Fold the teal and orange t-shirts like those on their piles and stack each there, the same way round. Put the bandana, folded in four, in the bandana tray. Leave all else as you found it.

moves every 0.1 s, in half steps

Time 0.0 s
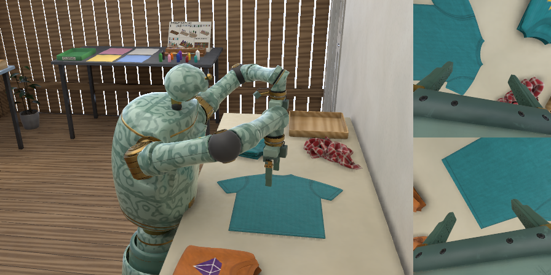C523 R555684587500600500534500594110e513626528 L570672674501600499533500594110e534631736

R498498501500500500496 L498498501500500500496
R506500498500504500500 L507500495500504500500
R516500491500512500493 L517502489500512500493e518504486
R529502486500522500500 L530506479500522500500e528504478
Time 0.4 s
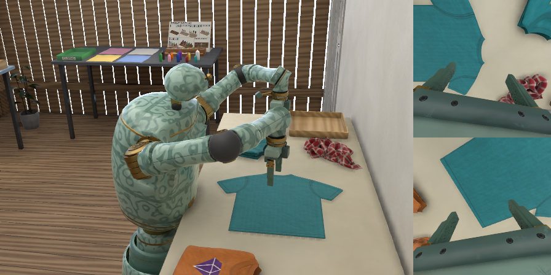C523 R558685586500600500540500592099e513626529 L572673672500600500539500592099e536631735

R536504483500528500492 L543512472500528500492
R539508480500532500500 L548516468500532500500
R539512478499532498493 L548518468499534498493
R537514479499532498500 L548522468499534498500
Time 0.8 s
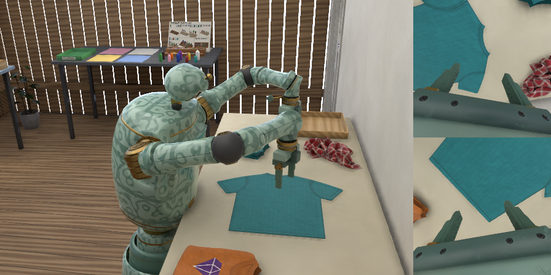C523 R567687581500600500560500580084e515628531 L583676666500600500560500580084e544631728

R536516481500534500493 L546526469499534498493
R536520481500534500500 L546532469500532500500
R535522480499532498492 L548534468500532500492
R532522478499532498500 L548536468499534498500
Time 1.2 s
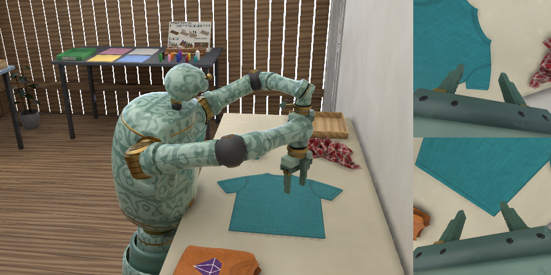C523 R574692577500600500578500562069e517632533 L593683659499600500578500563069e551634719

R531524481501532497493 L546538469499534498493
R529528482501532497500 L544540470499534498500
R527530481500532500493 L546542469497534499493
R527530481500534500500 L546544469499534498500
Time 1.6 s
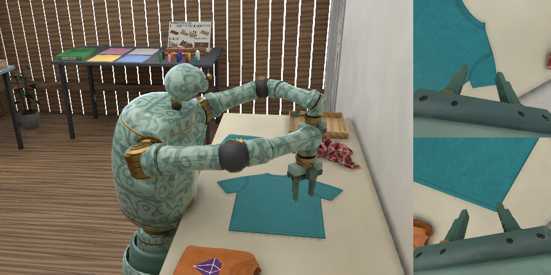C523 R581698573500600500591500541055e519637535 L603693652499600500591501541055e558639710

R527532483500534500493 L544546470499532498493
R525534481499532498500 L544546470499532498500
R523534482499532498497 L545546471499534498497
R521538483500532500500 L544550470499534498500
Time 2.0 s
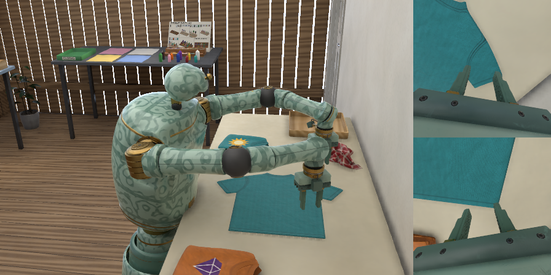C523 R586706569500600500599500517045e521642537 L613703646499600500599501517045e563647700

R519544484500532500496 L544558470499532498496
R519554482499532498500 L544566470499534498500
R518562480499532498500 L544570470499534498500
R513556484500528500500 L536564477499528498500
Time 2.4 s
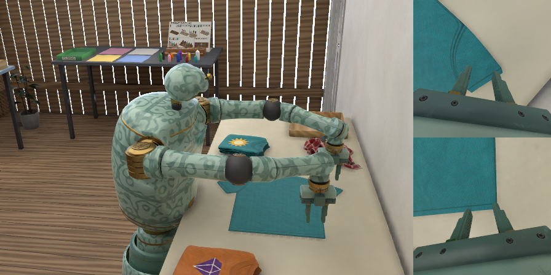C523 R590718565499600500600501493041e523651540 L623718639498600500600502493041e566656686

R508542488499520498500 L527548483499520496500
R504524494499512498500 L515526490499512496500
L505508496
hold
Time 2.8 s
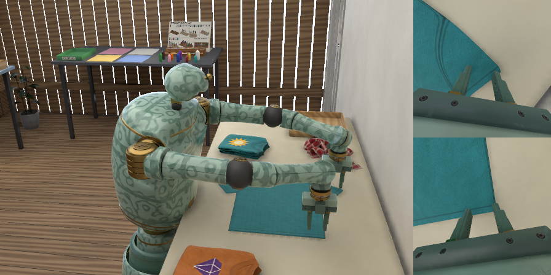C523 R591723564500600500599500485041e523655542 L625723637499600500599501485041e566661679

L501498502
hold
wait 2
R498496501 L500496500
hold
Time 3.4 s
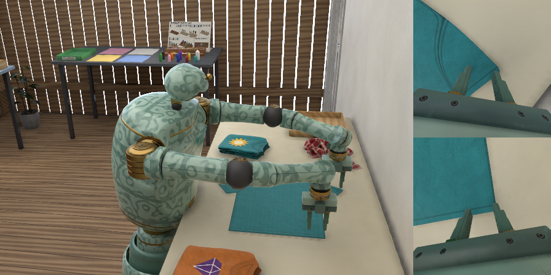C523 R591723564500600500599500485041e523655542 L626723638500600500599500485041e566661679

hold
hold
R498506501 L498506501
R497518499 L501516502
R497520499 L501518502
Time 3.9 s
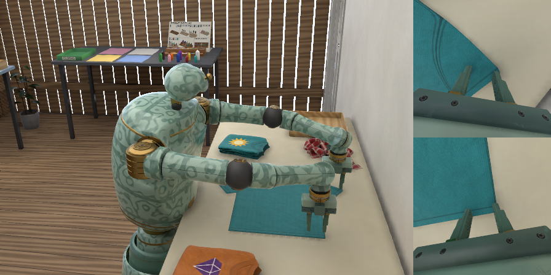C523 R591725564500600500599500485041e523656542 L626725638500600500599500485041e566662679

R497512499 L500512500
R498506501 L498506501
R498504501 L498504501
R498504501 L498504501
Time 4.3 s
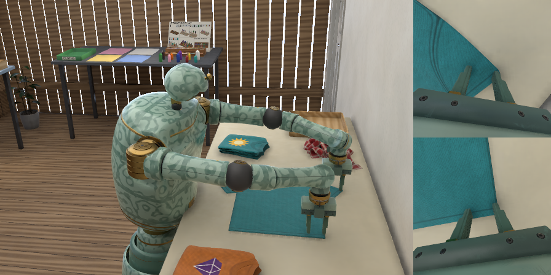C523 R591727564500600500599500485041e523657542 L626727638500600500599500485041e566663679

R500504500 L500504500500500500497
R500504500 L500506500500500500509
R498506501 L498506501
R500506500
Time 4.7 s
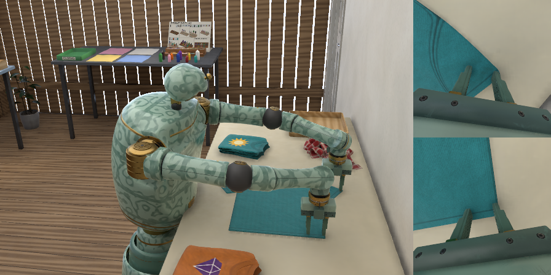C523 R591728564500600500599500485041e523658542 L626727638500600499599500485040e566663678

R500506500
R500506500500500500497
R500506500500500500496
R500506500500500500509
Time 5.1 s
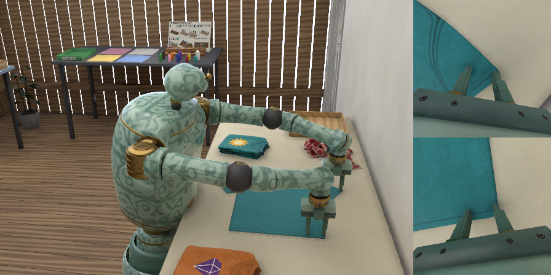C523 R591729564500600500599500485041e523659543 L626727638500600499599499485040e566663678

hold
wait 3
R500506500500500500493 L498504501503502501494
R498504501 L496504501
R496504500500500500493 L494506500500500500494
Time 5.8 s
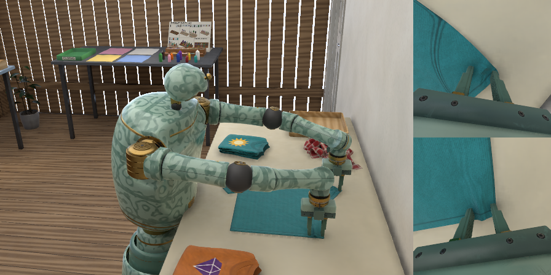C523 R591729564500600500599500485033e523658543 L626727638500600500599500485034e566663678

R494506500 L492506501
R494506500500500500494 L493504503501500502494
R494504500 L493506503
R494506500500500500495 L494506500501500502494
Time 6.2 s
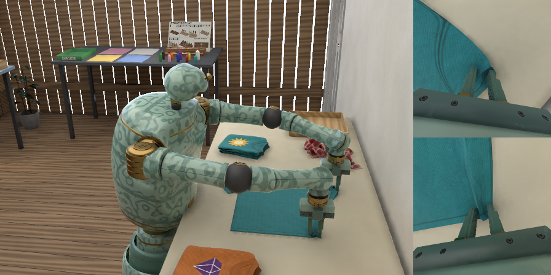C523 R590729564500600500599500485022e523658541 L625727638501600500599499485022e566663680

R492506501 L492506501
R494506500500500500494 L492506501501500502495
R494506500 L493506503
R494504500500500500496 L494506502500500500496
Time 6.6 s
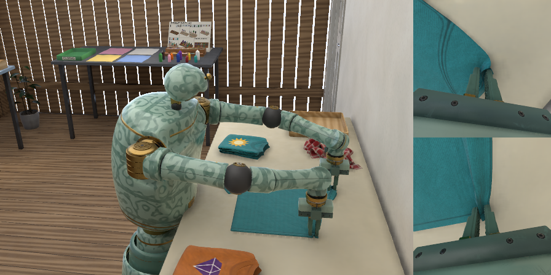C523 R589729564500600500599500485011e522658539 L624727638500600500599500485011e566663682

R492506501 L493506503
R493506503500500500495 L493506503501500502495
R492506501 L493506503
R494504500 L494506502
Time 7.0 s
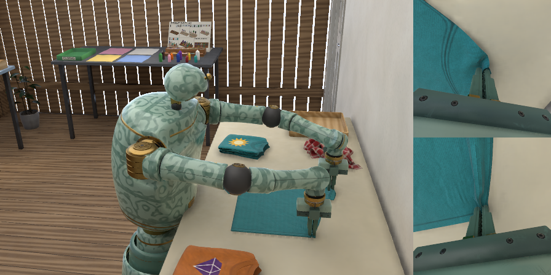C523 R587729564501600500599499485003e522657537 L622727638500600499599500485003e566663683

L494506502
R498506501
hold
hold
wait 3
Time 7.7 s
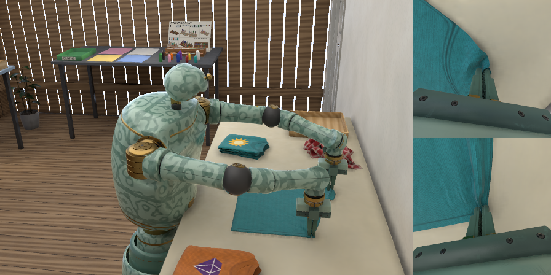C523 R587729564501600500599499485003e522657537 L622727638500600499599500485003e566663684

R498500501499500498500 L494492502501500497500
R496496500499500496500 L490476502502500495500
R496488500499500492500 L484456504503500492500
R496482500498500490500 L480446504504502490500
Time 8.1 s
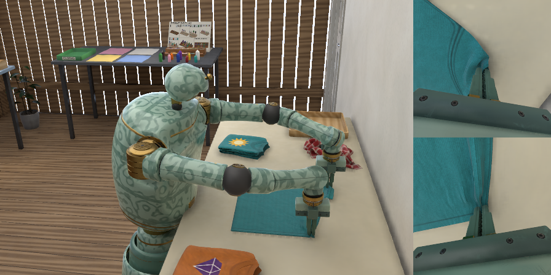C523 R587728564504600499599496485003e521656534 L620722639504600501599496485003e566660688

R494482500497500488500 L475446503504502490500
R494484500497500488500 L472452505504500490500
R494486500497500488500 L468460506504500490500
R494488500499500487500 L464466508504500490500
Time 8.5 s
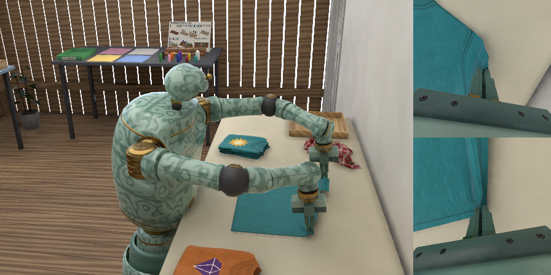C523 R586724564512599498598487485003e519653529 L614712640513599504598488484003e564654696

R492490501499500486500 L460468507506500487500
R490488502499500486500 L455470507506500487500
R487490501497500486500 L449472507506500487500
R486492501496500484500 L445476509505500485500
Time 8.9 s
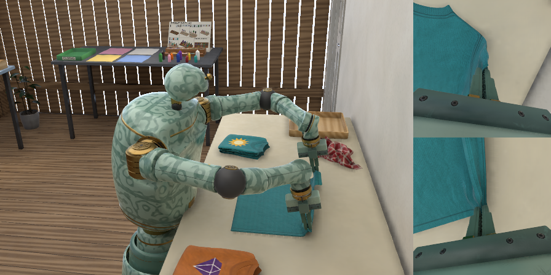C523 R584722564523597496596477485003e516652523 L605706641523597508596479483003e562650703

R486494503498500484500 L445482509503500486500
R486494501499500486500 L445488509504500488500
R487498501497500486500 L447494508506500487500
R487500501496500484500 L447502508506500487500
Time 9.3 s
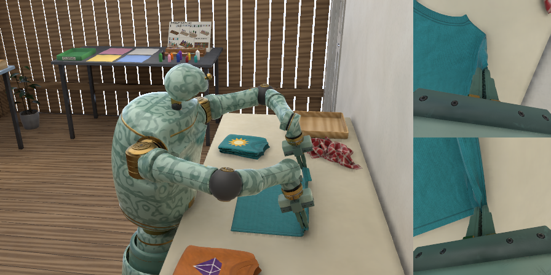C523 R581721565534594494593466486003e513651519 L593703643533594511593469482003e560647708

R486502503497500482500 L450510509505500485500
R486502503497500482500 L450516509505500485500
R486504501497500482500 L449520507506500487500
R487504501497500482500 L450524509506500487500
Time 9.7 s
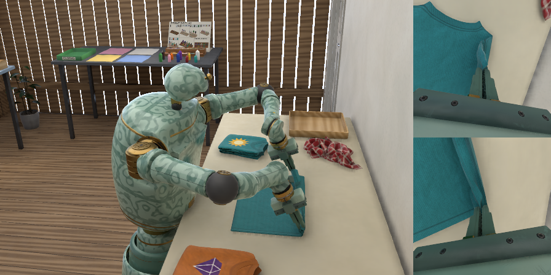C523 R578722565546588493587453487003e510652515 L582706645543589514589459481003e560646709

R488504503497500482500 L454526508505500485500
R488504503497500482500 L457528506505500485500
R490504502497500482500 L460532507506500487500
R490506502497500482500 L462536507506500487500
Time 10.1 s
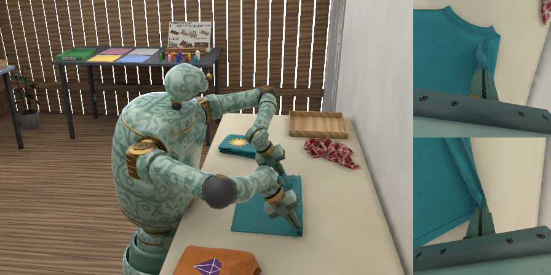C523 R576723566558581491580442488003e508654513 L573713646552583517585451480003e562648704

R489508504496500480500e503490503 L465540505504500488500
R490512508496500480500e530422542 L470542506504500488500
R493510514498498484500e546364589 L478534504503500490500
R496504495498502490500e540358616 L484524504501500493500
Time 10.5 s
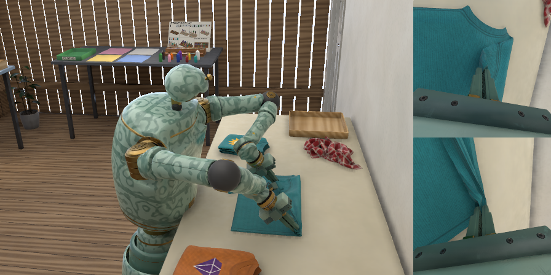C523 R574725568569572491571431490003e513640522 L567721647559578520580444478003e564652697

R496498484e519412579 L491512504
R497498486498504501500 L496504500
hold
hold
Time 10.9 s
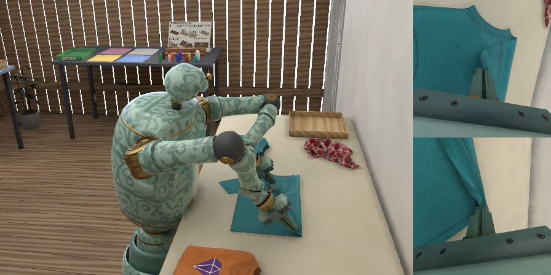C523 R574725566569571489570430489003e516628532 L566723647561577520579443478003e565653695

hold
hold
L498500501
L499502503501500497500
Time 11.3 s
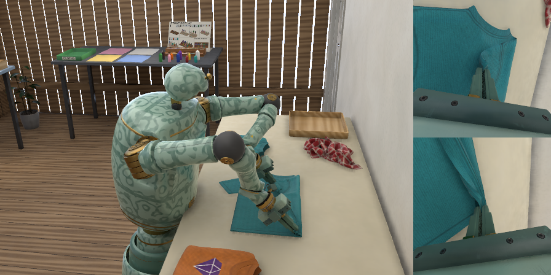C523 R574725566569571489570430489003e516628532 L566723647561577520579443478003e565653695

hold
hold
hold
R504494500500500500514 L504496499500500500514
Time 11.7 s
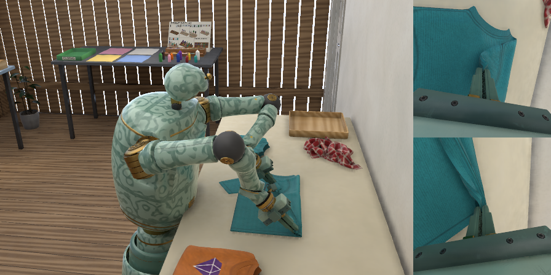C523 R574725566569571489570430489003e516628532 L566723647561576520579443478005e565654695

R508490499500500500527e496502491 L509492496500500500527
R510488498e494504485 L512490497
R508490499e495510483 L510492498
Re497502493 L504494499
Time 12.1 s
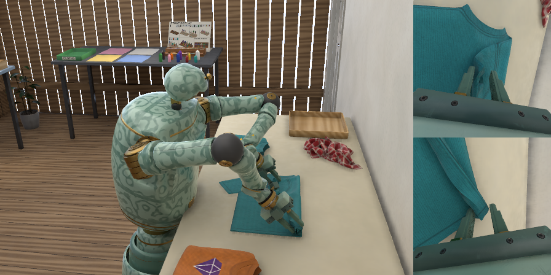C523 R576723566569571489571430489030e515629530 L568722647561577520579443478030e564653696

L499496498
R488492503e495504487 L488492496498500505500
R472490505e490508476 L475492497496500512500
R465484505502500506500e484500472 L468484496495500519500
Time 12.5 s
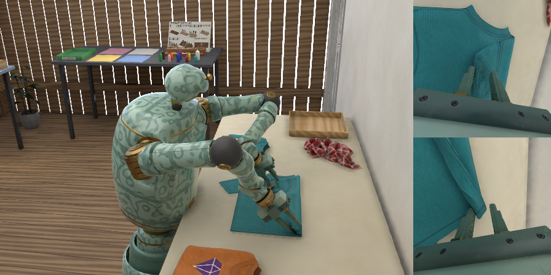C523 R573721566569572489571430489030e513630527 L565720646556581518582447479030e564652696

R464478508503500512500 L464478497493500525500e491478521
R465478505502500521500 L467478498491500527500e487480533
R472474505505500528500 L474476500491498527500e486484540
R476478505506500532500 L478478500492498529500e486494546
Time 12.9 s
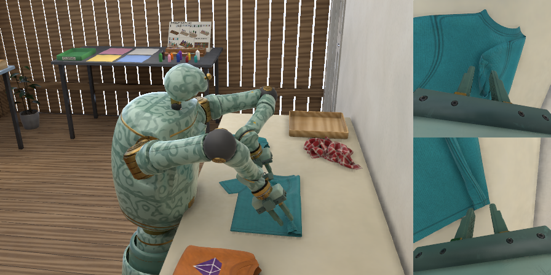C523 R566716567556582491581443487030e510624525 L558715646539591513591463482030e562648703

R483476505506500532500e484478491 L485476500492500529500e484494545
R489478504504500526500e488494487 L489480500492500523500
R493486503503500518500e493502488 L496486500493500516500
R498494501e499502496 L498492501
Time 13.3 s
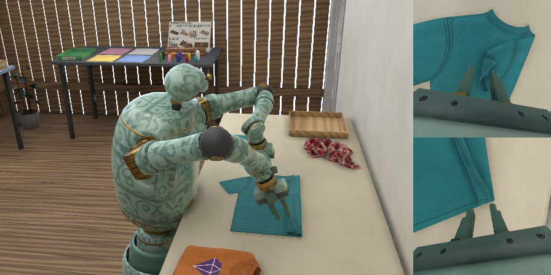C523 R564713568542591493590458486030e507621523 L557712645525596508596477484030e559647710

R500498500
hold
hold
R500500500501500502500 L500500500501500502500
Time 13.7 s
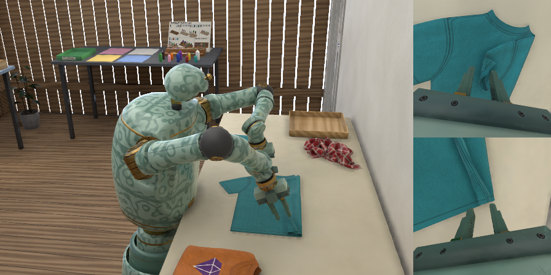C523 R564713568541591493590458486030e507621523 L557712646525597508596477484030e559647711

hold
L499500498500500500500
R500498500500500500504 L500500500500500500505
R504502499500500506500 L505502502499500503500
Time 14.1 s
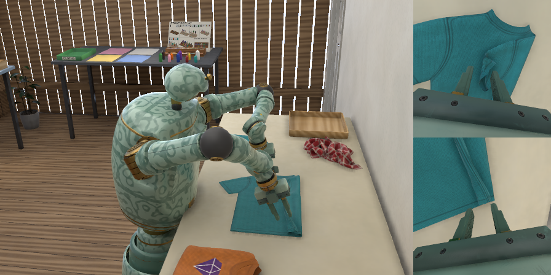C523 R564713568540591493590459486034e507621523 L557712645524597508596478484035e559647711

R510506498501500514509 L514506503497500508508
R518512497504500522500 L520512503496500512500
R522516496505500528508 L525516503494500517509
R519518494506500530500 L525518503495500519500
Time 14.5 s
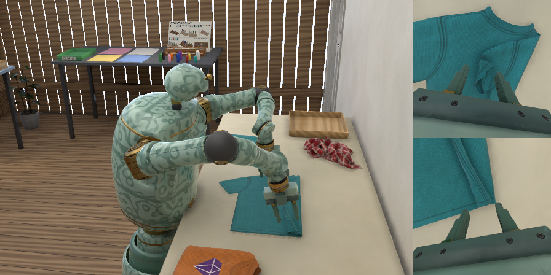C523 R568716567523597496596477485051e510625524 L562715646513599505598488484052e557650715

R516520498506500532509 L521520504494500517508
R512522497506500532500 L514522503494500517500
R506524500506500530500 L507524501494500517500
R502528499503500518500 L503528501496500510500
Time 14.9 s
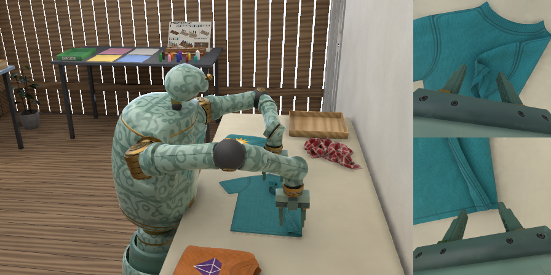C523 R571721566500600500599500484060e516633529 L565720646500600501599500484060e556654717

R500532500 L500534500
R496526501500500500500 L496528501
R494516500 L492516501
R486508501 L484506502
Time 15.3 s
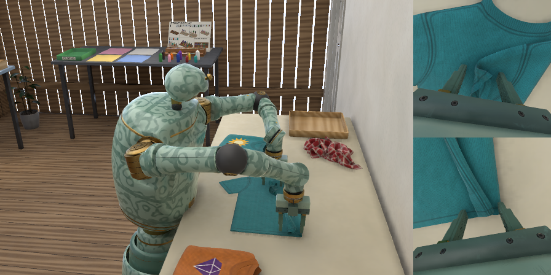C523 R570726566499600500599501484060e517637530 L564725647500600501599500484060e556658717

R477504503 L472502505
R472502505 L465500505
R470502506 L464500506
R469500504 L464500506
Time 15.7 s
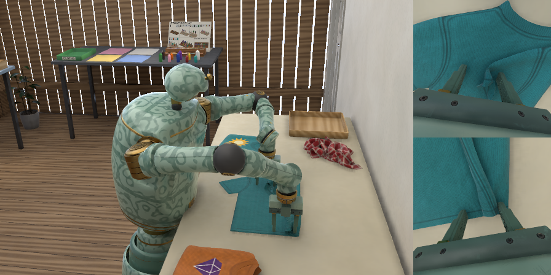C523 R564727567500600500599500484060e516636528 L557726648500600500599500484060e555658719

R467500504 L464500508
R467500504 L464500508
R467500504 L464500506
R468500506e491484493 L465500505
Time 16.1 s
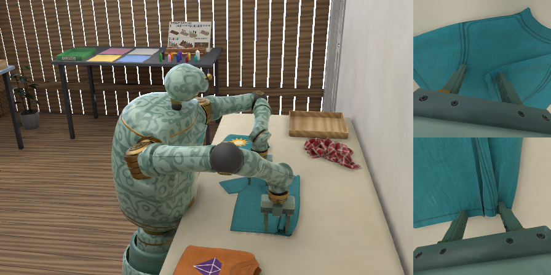C523 R557727568500600500599500484060e514634525 L549726649500600500599500484060e554658720

R466500507 L467500504
R472498505 L472498505
R479498502 L480498504
L490500502
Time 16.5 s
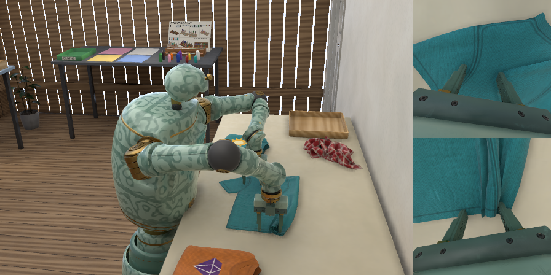C523 R552727569500600500599500484060e512631524 L544726650500600501599500484060e554659720

hold
R498500501
hold
hold
R502500499
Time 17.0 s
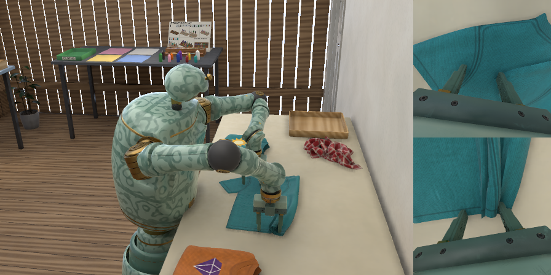C523 R552727569500600500599500484060e512631524 L544726650500600501599500484060e554659720

R503500501500500500511
R504498500
R506498498500500500518
R507500497
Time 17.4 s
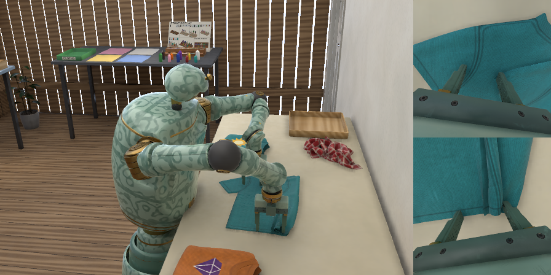C523 R553727569500600500599500484078e512632524 L544726650500600501599500484060e554659720

R506500500500500500508
R506498500
R508498499500498500507 L498498501
R508500499
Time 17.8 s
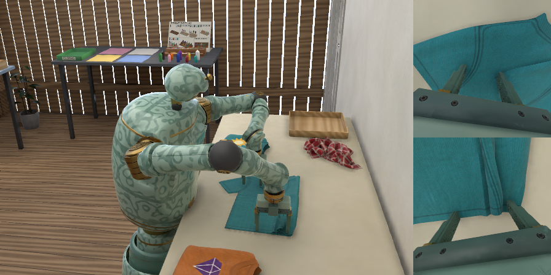C523 R554727569499600500599501485093e513632524 L544726650500600501599500484060e554659720

R508500499500500500507
R508500499
R508500499499500498507
R507500497
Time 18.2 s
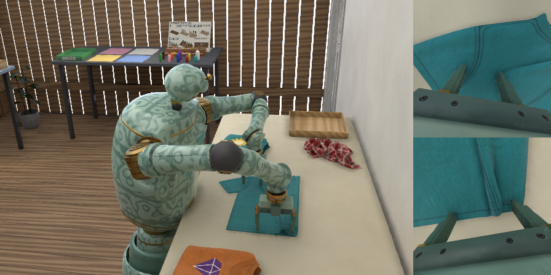C523 R556727568500600500599500485107e513633525 L544726650500600501599500484060e554659720

R507498497500500500503
R508498499
R509498501
R506500500
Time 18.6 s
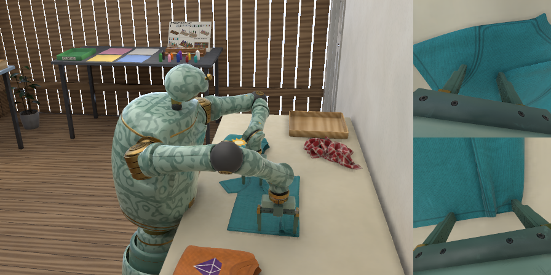C523 R558727568500600500599500485110e514633526 L544726650500600501599500484060e554659720

R504500499
hold
R500498500
R500498500
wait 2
